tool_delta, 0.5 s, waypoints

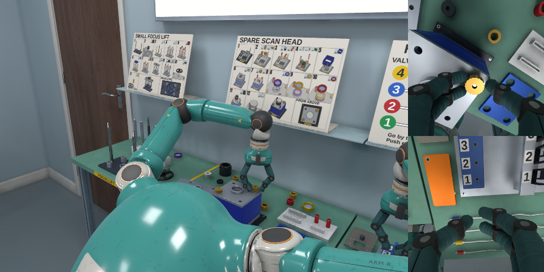R 455 494 598, 0 100 1, 76 0 -66, 7, tips 0 -13 146, 12 12 147, -12 12 147. L 181 520 929, -1 100 0, 98 1 -20, 24, tips 0 21 146, 12 -20 146, -12 -20 146. Base. Camera 651, 0 34 94, 100 0 0

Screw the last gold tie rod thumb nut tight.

R500500500500500500501t500500500i500499500m500500500 L502499500500500367501t500500500i500501500m500500500
